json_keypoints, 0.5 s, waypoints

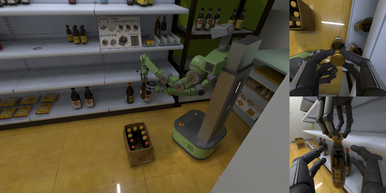R 591 238 558, 91 40 0, 40 -91 0, 67, tips 18 -42 147, 18 41 147, -18 41 146, -18 -41 147. L 643 262 605, 0 -1 -100, 93 -37 1, 10, tips 21 11 144, 18 -15 145, -18 -16 145, -18 17 146. Base. Camera -497 1189 1489, 61 -51 -60, -62 -78 3
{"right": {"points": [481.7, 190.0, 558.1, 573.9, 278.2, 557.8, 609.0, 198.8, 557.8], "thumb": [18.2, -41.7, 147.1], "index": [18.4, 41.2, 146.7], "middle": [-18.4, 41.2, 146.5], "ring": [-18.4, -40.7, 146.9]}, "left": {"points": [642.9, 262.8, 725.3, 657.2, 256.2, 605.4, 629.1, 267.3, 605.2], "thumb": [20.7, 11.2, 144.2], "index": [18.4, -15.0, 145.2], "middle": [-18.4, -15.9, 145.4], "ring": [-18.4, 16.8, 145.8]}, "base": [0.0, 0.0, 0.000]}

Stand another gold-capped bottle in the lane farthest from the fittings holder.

{"right": {"points": [526.9, 209.5, 559.9, 623.1, 288.1, 559.6, 649.4, 229.9, 559.5], "thumb": [18.2, -36.2, 146.9], "index": [18.4, 35.8, 146.5], "middle": [-18.4, 36.8, 147.3], "ring": [-18.4, -35.8, 146.8]}, "left": {"points": [642.7, 262.8, 728.2, 652.5, 258.1, 608.3, 633.9, 265.4, 608.1], "thumb": [17.8, -15.7, 127.2], "index": [18.4, 26.0, 117.2], "middle": [-18.4, 27.2, 116.4], "ring": [-18.4, -27.3, 115.9]}}
